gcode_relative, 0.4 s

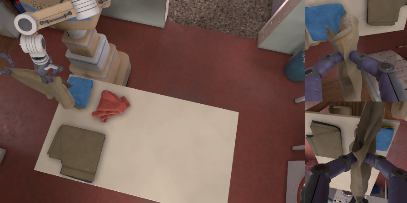R 478 -44 368, 16 31 -94, -98 0 -17, 4, tips 0 -4 144, 0 17 144. L 478 163 370, 26 -8 -96, 97 0 26, 2, tips 0 -4 143, 0 -23 145. Base. Camera 712 698 1263, -27 -6 -96, -24 97 0

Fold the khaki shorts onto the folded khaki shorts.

T1 G91 G1 X-0.2 Y3.5 Z0.3 A0.0 B0.0 C0.0 S0.0
T2 G91 G1 X-0.4 Y3.5 Z-0.4 A0.0 B0.0 C0.0 S0.3
M100 (base) 1.1 -13.8 0.7
